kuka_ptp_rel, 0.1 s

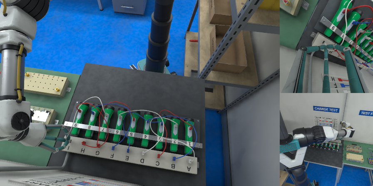R joints 31 69 -37 60 92 -77 -81, 452 -675 901, 9 26 -96, 46 84 27, 1, tips 0 -7 198, 6 3 200, -6 2 199. Torso joints 519. Base. Camera 668 -429 1594, -39 17 -91, 40 92 0

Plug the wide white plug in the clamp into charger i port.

PTP_REL {A1 -0.15, A2 0.10, A3 0.07, A4 0.19, A5 0.06, A6 0.05, A7 0.07}
GRIP(0.0)
